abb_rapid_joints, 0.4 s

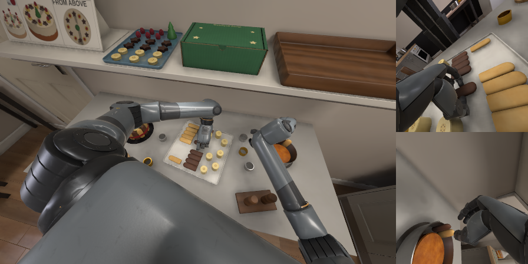R joints 22 17 -40 95 -28 -81 41, 615 -143 136, 22 -46 -86, 97 0 25, 27, tips 17 25 124, 25 68 124, 6 69 124, -13 40 66. L joints 37 48 -55 92 93 -95 -114, 431 199 6, -1 0 -100, 93 37 -1, 12, tips 17 -26 107, 26 -65 109, 6 -44 70, -13 -41 63. Torso joints 737. Base. Head 30 56. Camera 112 36 659, 48 28 -83, 50 -87 0
T_ROB_R: MoveAbsJ [21.9,16.9,-40.4,94.9,-27.6,-80.9,40.9], vmax, fine, tool0;
T_ROB_R: g_MoveTo 26.9;
T_ROB_R: Set_thumb [16.8,25.2,123.7];
T_ROB_R: Set_index [25.5,68.3,124.4];
T_ROB_R: Set_middle [5.6,69.0,124.4];
T_ROB_R: Set_ring [-13.1,40.2,66.4];
T_ROB_L: MoveAbsJ [36.9,47.8,-55.3,92.1,92.7,-94.9,-114.3], vmax, fine, tool0;
T_ROB_L: g_MoveTo 12.2;
T_ROB_L: Set_thumb [17.3,-25.7,107.3];
T_ROB_L: Set_index [25.6,-65.0,109.2];
T_ROB_L: Set_middle [5.6,-43.8,70.3];
T_ROB_L: Set_ring [-13.2,-40.6,62.6];
Set_torso [736.7];
Set_base [0.0,0.0,0.0];
Set_head [30.1,55.9];

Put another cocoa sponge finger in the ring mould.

T_ROB_R: MoveAbsJ [20.9,24.1,-58.7,105.3,-47.8,-73.8,38.4], vmax, fine, tool0;
T_ROB_R: g_MoveTo 27.3;
T_ROB_R: Set_thumb [16.9,25.3,123.8];
T_ROB_R: Set_index [25.8,68.3,124.4];
T_ROB_R: Set_ring [-13.2,40.3,66.1];
T_ROB_L: MoveAbsJ [39.0,48.4,-52.3,93.1,97.6,-98.2,-108.8], vmax, fine, tool0;
T_ROB_L: g_MoveTo 10.8;
T_ROB_L: Set_thumb [17.9,-25.6,106.9];
T_ROB_L: Set_index [25.7,-64.0,108.4];
T_ROB_L: Set_middle [5.6,-43.7,70.8];
T_ROB_L: Set_ring [-13.2,-40.6,62.9];
Set_base [0.1,0.0,0.0];
